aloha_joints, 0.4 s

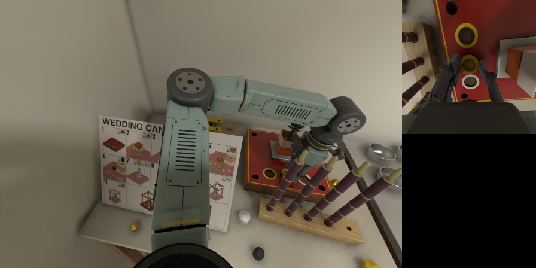R joints 7 107 95 106 76 88 10, 487 -396 844, 7 11 -99, 86 -51 0, 41. Torso joints 612. Base. Head -14 44. Camera 235 -20 1345, 69 -18 -70, -25 -97 0
[0.121, 1.875, 1.655, 1.842, 1.323, 1.537, 0.171, 0.34, 0.612, 0.000, 0.000, 0.000, -0.249, 0.772]

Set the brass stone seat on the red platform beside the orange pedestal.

[0.124, 1.862, 1.672, 1.845, 1.340, 1.524, 0.167, 0.26, 0.612, 0.000, 0.000, 0.000, -0.249, 0.772]
